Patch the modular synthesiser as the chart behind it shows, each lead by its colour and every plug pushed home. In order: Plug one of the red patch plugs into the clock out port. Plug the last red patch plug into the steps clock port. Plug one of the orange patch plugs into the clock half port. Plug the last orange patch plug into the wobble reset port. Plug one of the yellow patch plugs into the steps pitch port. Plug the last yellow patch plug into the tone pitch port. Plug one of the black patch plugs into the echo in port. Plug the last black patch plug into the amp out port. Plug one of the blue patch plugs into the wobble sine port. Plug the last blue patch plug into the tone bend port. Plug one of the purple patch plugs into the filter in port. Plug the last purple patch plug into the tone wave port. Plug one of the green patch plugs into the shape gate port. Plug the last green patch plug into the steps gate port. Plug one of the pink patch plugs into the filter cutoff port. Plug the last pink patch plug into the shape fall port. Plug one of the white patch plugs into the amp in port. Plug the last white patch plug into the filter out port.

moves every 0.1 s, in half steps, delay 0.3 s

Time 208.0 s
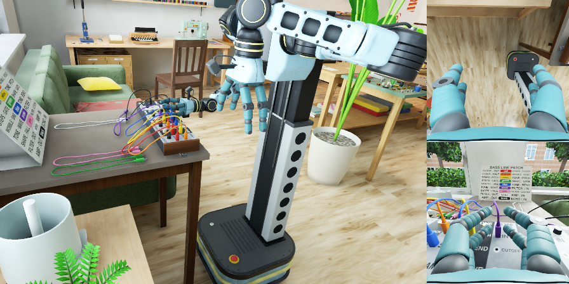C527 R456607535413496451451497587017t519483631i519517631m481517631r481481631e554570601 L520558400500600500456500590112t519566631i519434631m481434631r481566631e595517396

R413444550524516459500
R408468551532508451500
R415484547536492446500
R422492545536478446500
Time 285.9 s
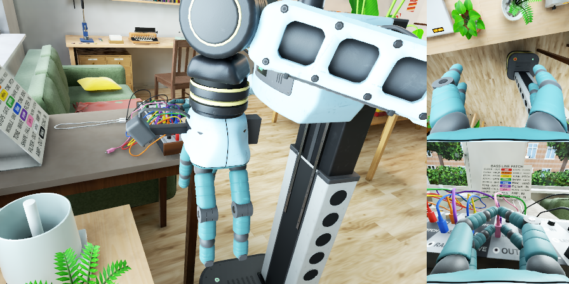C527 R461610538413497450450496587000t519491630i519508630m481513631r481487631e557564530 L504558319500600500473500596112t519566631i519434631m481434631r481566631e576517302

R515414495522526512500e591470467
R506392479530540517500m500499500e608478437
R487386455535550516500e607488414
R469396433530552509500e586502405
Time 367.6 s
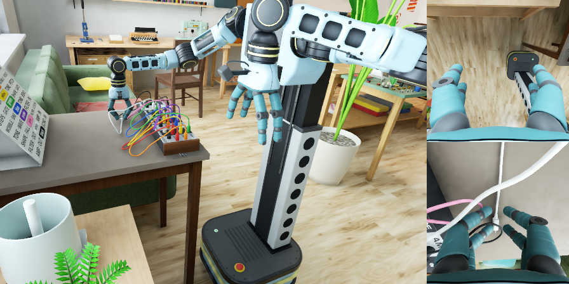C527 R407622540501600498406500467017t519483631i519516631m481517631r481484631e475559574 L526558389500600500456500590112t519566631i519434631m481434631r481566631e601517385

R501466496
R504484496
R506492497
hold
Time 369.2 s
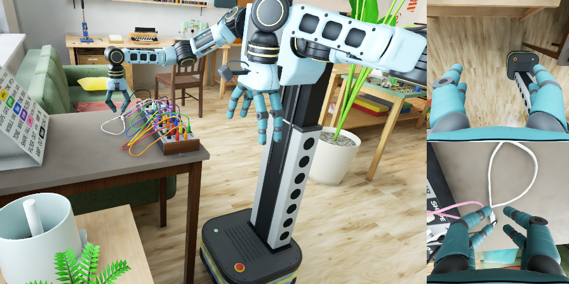C527 R406614537500600498405500469017t519483631i519516631m481517631r481484631e474558574 L526558389500600500456500590112t519566631i519434631m481434631r481566631e601517385

R516538506500500500500
R512526517
R505518524
R498508528
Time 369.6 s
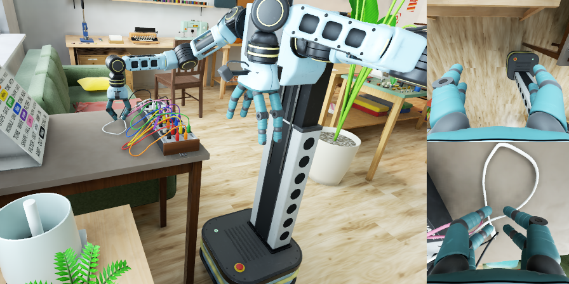C527 R407622534500600498404500472017t519483631i519516631m481517631r481484631e475560572 L526558389500600500456500590112t519566631i519434631m481434631r481566631e601517385

R495504528
R497502521
hold
hold
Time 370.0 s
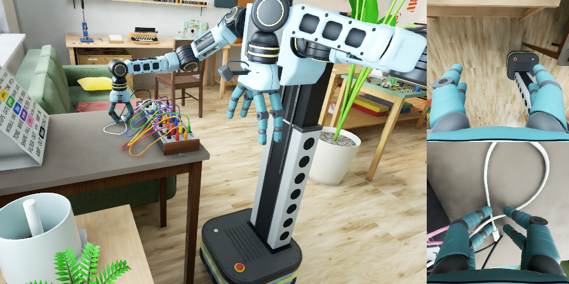C527 R408626537500600498404500472017t519483631i519516631m481517631r481484631e476561573 L526558389500600500456500590112t519566631i519434631m481434631r481566631e601517385

R501498501
hold
hold
R507500490t500499500i500502500m500501500r500498500
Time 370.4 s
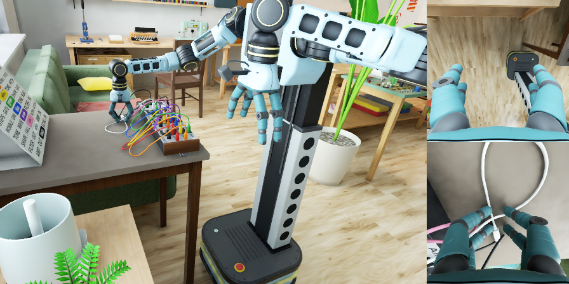C527 R408626540500600498404500472017t519483631i519516631m481517631r481484631e476561574 L526558389500600500456500590112t519566631i519434631m481434631r481566631e601517385

R511500480e497498494
R517500467
R518498463
R520500458
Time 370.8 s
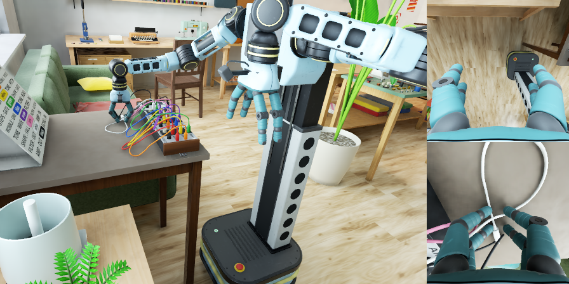C527 R408626540500600498404500472017t519483631i519517631m481517631r481483631e476561574 L526558389500600500456500590112t519566631i519434631m481434631r481566631e601517385

R518498460
R513488471
R502474489
R490458507
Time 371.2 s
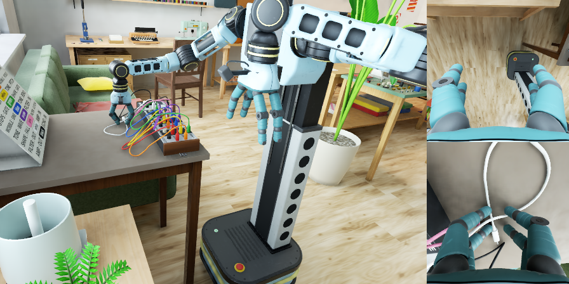C527 R410626534500600498404500472019t519482631i519518631m481518631r481482631e476561573 L526558389500600500456500590112t519566631i519434631m481434631r481566631e601517385

R484450520
R486460517
hold
hold
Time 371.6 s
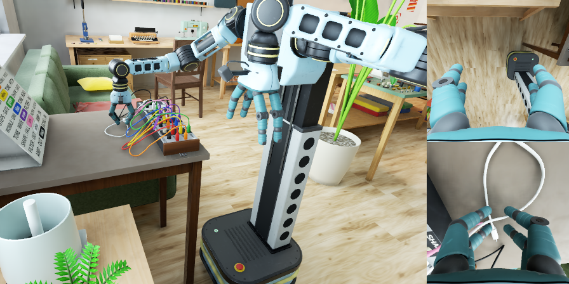C527 R411623530500600498404500472020t519482631i519518631m481518631r481482631e476561572 L526558389500600500456500590112t519566631i519434631m481434631r481566631e601517385

R500498503
hold
hold
hold
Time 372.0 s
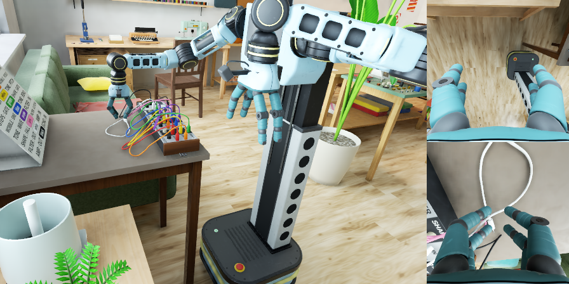C527 R409618532500600498404500472020t519482631i519518631m481518631r481482631e475560573 L526558389500600500456500590112t519566631i519434631m481434631r481566631e601517385

R506492481500496500500t500502500i500499500m500498500r500502500
R511490461500490500500t500501500i500498500m500499500
R515498446500486500500
R516514447500486500500
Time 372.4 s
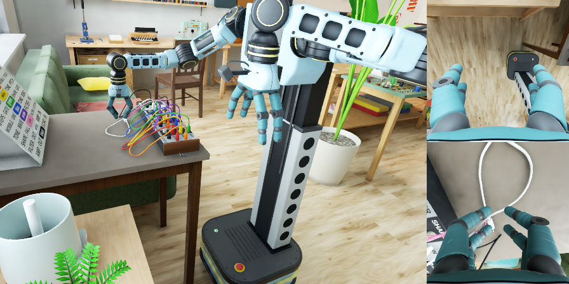C527 R409618532500600498404500472020t519482631i519518631m481518631r481482631e475560573 L526558389500600500456500590112t519566631i519434631m481434631r481566631e601517385

R513532460500486500500
R508542474500486500500
R497542497
R488534516
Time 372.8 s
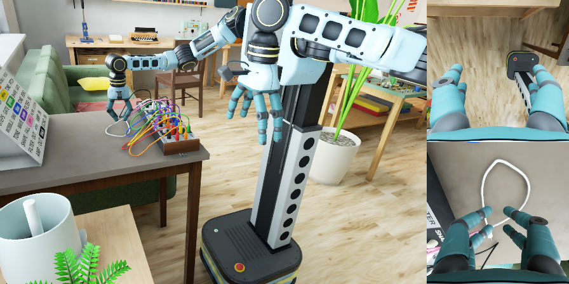C527 R411619524501600498406500465017t519483631i519517631m481517631r481483631e474560569 L526558389500600500456500590112t519566631i519434631m481434631r481566631e601517385

R477520536
R469510551
R467502559
R467500565
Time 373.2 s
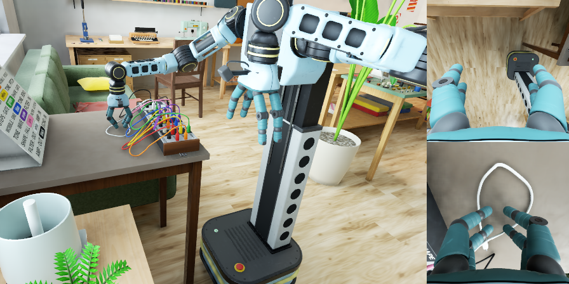C527 R411625524501600498408500460017t519483631i519516631m481517631r481484631e474561566 L526558389500600500456500590112t519566631i519434631m481434631r481566631e601517385

R473498565
R478498559
R487498540
hold
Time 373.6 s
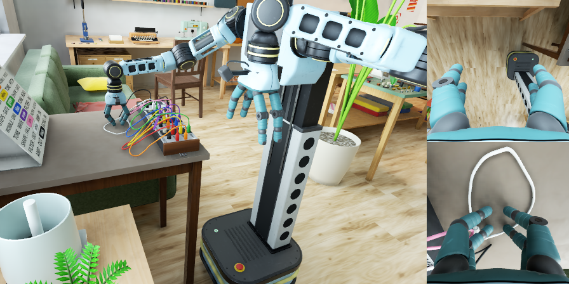C527 R405626533501600498408500460017t519483631i519516631m481517631r481484631e473559567 L526558389500600500456500590112t519566631i519434631m481434631r481566631e601517385

hold
hold
hold
hold
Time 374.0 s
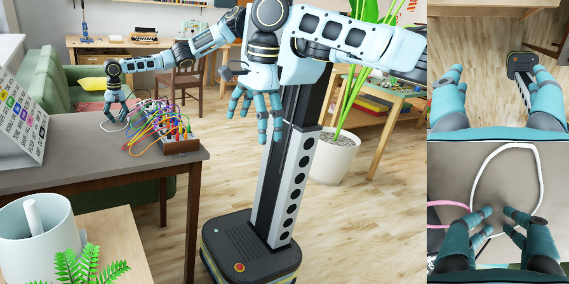C527 R402626539501600498408500460017t519483631i519516631m481517631r481484631e472558568 L526558389500600500456500590112t519566631i519434631m481434631r481566631e601517385

hold
hold
hold
hold
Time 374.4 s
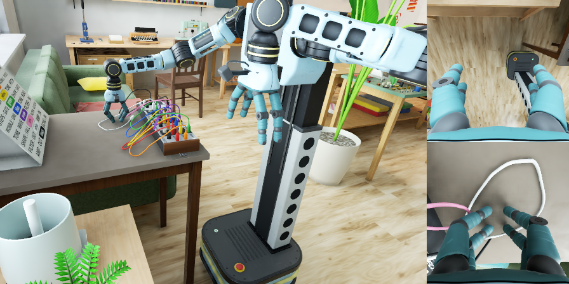C527 R402626539501600498408500460017t519483631i519516631m481517631r481484631e472558568 L526558389500600500456500590112t519566631i519434631m481434631r481566631e601517385

hold
hold
hold
hold
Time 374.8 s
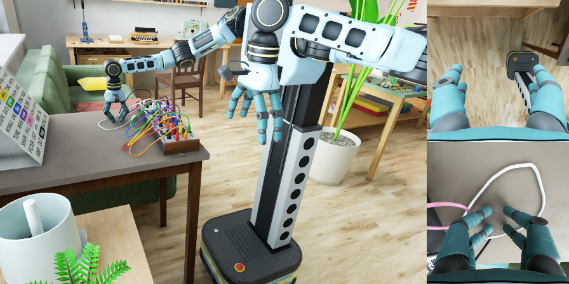C527 R402626539501600498408500460017t519483631i519516631m481517631r481484631e472558568 L526558389500600500456500590112t519566631i519434631m481434631r481566631e601517385

hold
R501500499500502500500
R499500486500512500500
R499500472500526500500
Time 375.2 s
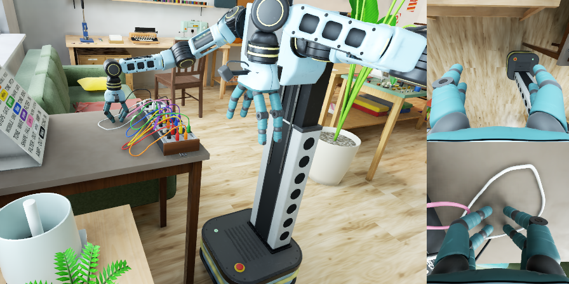C527 R402626539501600498408500460017t519483631i519516631m481517631r481484631e472558568 L526558389500600500456500590112t519566631i519434631m481434631r481566631e601517385

R498498458500536500500
R500498448500540500500
R501498443500540500500
R504500443500540500500
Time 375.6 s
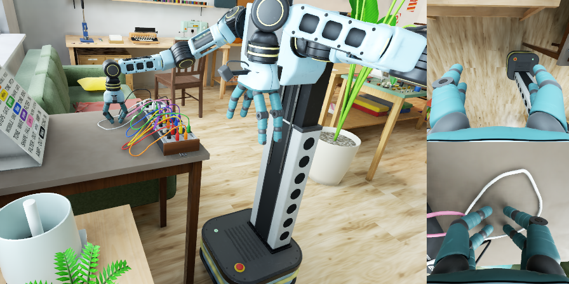C527 R402626536501600498405500468017t519483631i519516631m481517631r481484631e472557566 L526558389500600500456500590112t519566631i519434631m481434631r481566631e601517385

R505500445499540501500
R507500449500540503500
R507500454501542501500
R508500459500538500500
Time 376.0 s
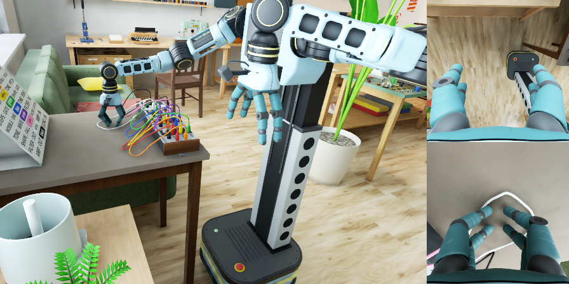C527 R402626527501600498400501491017t519483631i519516631m481517631r481484631e471557559 L526558389500600500456500590112t519566631i519434631m481434631r481566631e601517385

R510500466500528500500
R510500474
R509500484
hold
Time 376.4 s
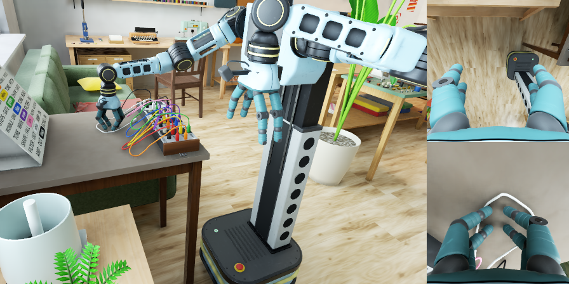C527 R403627519500600498401500514016t519484631i519516631m481517631r481484631e471557553 L526558389500600500456500590112t519566631i519434631m481434631r481566631e601517385

Rt499500500
hold
Rt500499500
hold
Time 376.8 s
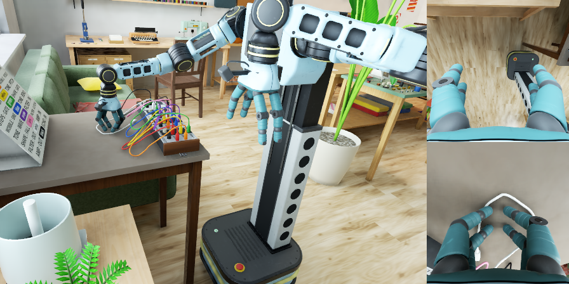C527 R404627516500600498402500518016t519484631i519516631m481517631r481484631e471557552 L526558389500600500456500590112t519566631i519434631m481434631r481566631e601517385

R503500494500502500500
R505500477500504500500
R507500460499506501500t500499500
R509498449499508501500t500499500
R511498447499508501500
R514498450499508499500t500499500
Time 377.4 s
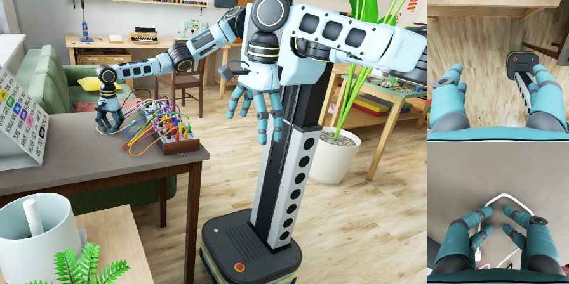C527 R404627514500600498402500520016t519484631i519516631m481517631r481484631e471557551 L526558389500600500456500590112t519566631i519434631m481434631r481566631e601517385

R514498461499506499500t500500501
R509498478t500501500
Rt500501500
hold
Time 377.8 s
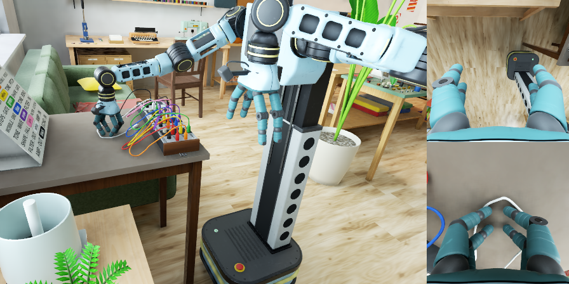C527 R406627505500600498403500524017t519483631i519516631m481517631r481484631e471556545 L526558389500600500456500590112t519566631i519434631m481434631r481566631e601517385

hold
hold
hold
hold
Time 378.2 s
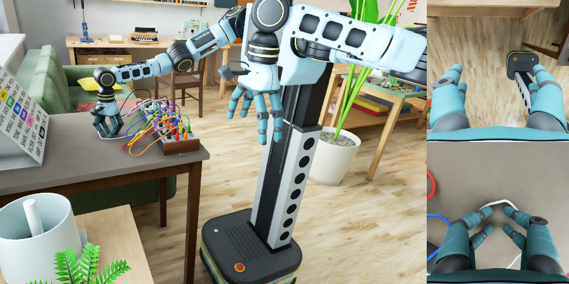C527 R406627503500600498403500525017t519483631i519516631m481517631r481484631e471555542 L526558389500600500456500590112t519566631i519434631m481434631r481566631e601517385

hold
R493498502497512503500
R483498501494524503500
R470496500487536505500
R465496500482540508500
R456494503478542512500
R452496510475542515500
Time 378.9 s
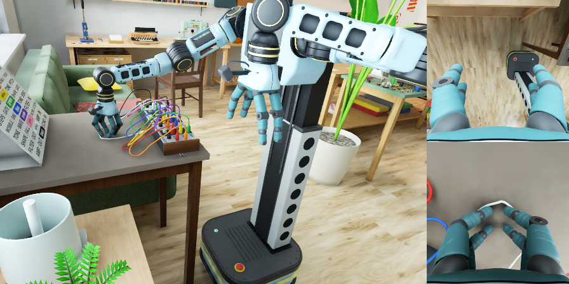C527 R404627503499600496405500533017t519483631i519516631m481517631r481484631e471555542 L526558389500600500456500590112t519566631i519434631m481434631r481566631e601517385

R450496513474542517500
R448496517475540518500
R450496519477540519500
R448496520478538521500
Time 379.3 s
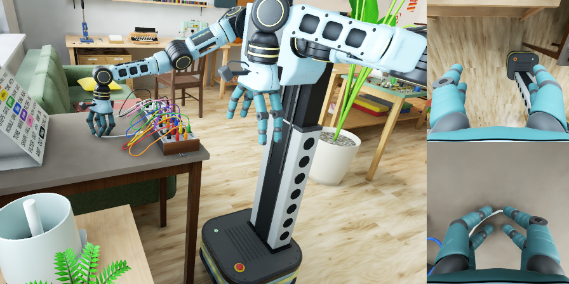C527 R397626503490598485416500554016t519483631i519516631m481517631r481484631e470553542 L526558389500600500456500590112t519566631i519434631m481434631r481566631e601517385

R451496520480534522500
R451498520482532522500
R455498519484528520500
R458498519487526520500
